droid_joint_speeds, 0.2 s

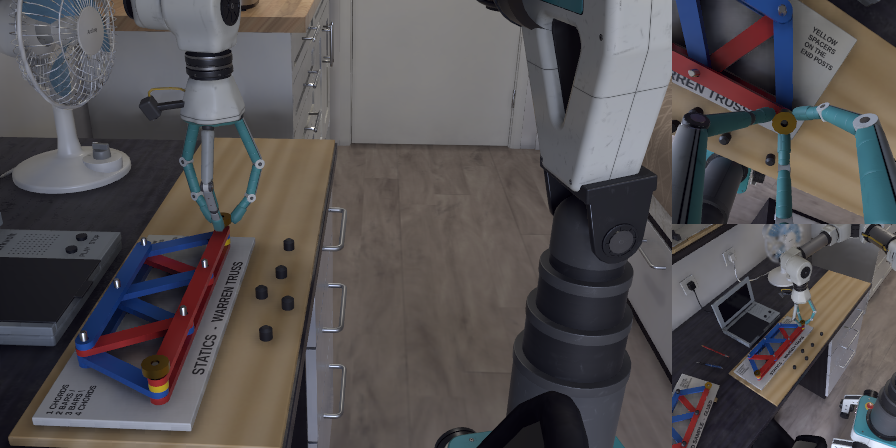R joints 101 49 -99 109 -90 83 -15, 484 -152 72, 0 1 -100, -26 -97 -1, 22, tips 0 -18 199, 16 9 199, -15 9 199. Torso joints 255. Base. Camera 495 778 513, -16 -88 -44, -98 19 0

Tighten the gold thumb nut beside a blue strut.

[0.02, -0.03, -0.04, -0.02, 0.00, 0.01, 2.08, 0.96, 0.000, 0.000, 0.000, -0.005, -0.005, 0.000, 0.005, 0.000, -0.005, 0.001, 0.000, 0.000, 0.00]
